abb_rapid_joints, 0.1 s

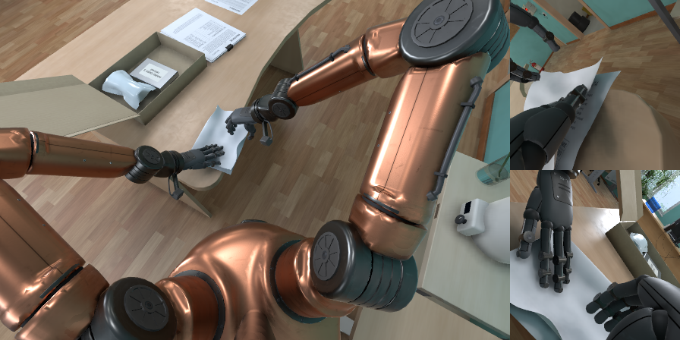R joints 25 40 26 122 -64 0 -2, 453 -84 806, 4 5 -100, 59 80 6, 43, tips 12 11 104, 18 67 105, 3 68 105, -10 68 102. L joints 28 52 25 127 -7 -11 -73, 402 57 732, 4 -5 -100, -47 88 -7, 26, tips 47 -87 62, 23 -121 81, 4 -131 83, -15 -122 82. Torso joints 33. Camera 40 -16 1401, 43 -12 -90, -26 -97 0
T_ROB_R: MoveAbsJ [25.2,40.0,25.7,121.6,-63.6,-0.2,-2.2], vmax, fine, tool0;
T_ROB_R: g_MoveTo 43.4;
T_ROB_R: Set_thumb [12.5,11.4,104.0];
T_ROB_R: Set_index [18.1,67.3,105.2];
T_ROB_R: Set_middle [3.1,67.6,105.4];
T_ROB_R: Set_ring [-10.4,67.9,102.5];
T_ROB_L: MoveAbsJ [27.6,51.9,24.6,126.7,-7.1,-10.8,-72.7], vmax, fine, tool0;
T_ROB_L: g_MoveTo 26.4;
T_ROB_L: Set_thumb [46.8,-87.1,62.3];
T_ROB_L: Set_index [22.5,-120.9,81.3];
T_ROB_L: Set_middle [3.6,-131.4,82.6];
T_ROB_L: Set_ring [-14.7,-122.0,81.9];
Set_torso [32.8];

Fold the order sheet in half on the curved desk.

T_ROB_R: MoveAbsJ [21.0,40.1,19.8,122.9,-63.0,-4.4,-2.8], vmax, fine, tool0;
T_ROB_R: g_MoveTo 42.8;
T_ROB_R: Set_thumb [12.5,11.5,104.0];
T_ROB_R: Set_index [18.1,66.8,105.0];
T_ROB_R: Set_middle [3.1,67.1,105.7];
T_ROB_L: MoveAbsJ [26.2,51.8,23.4,126.3,-6.2,-10.3,-72.5], vmax, fine, tool0;
T_ROB_L: g_MoveTo 22.4;
T_ROB_L: Set_thumb [46.7,-87.2,62.4];
T_ROB_L: Set_index [22.5,-120.0,81.2];
T_ROB_L: Set_middle [4.6,-124.5,90.5];
T_ROB_L: Set_ring [-14.6,-121.4,82.2];
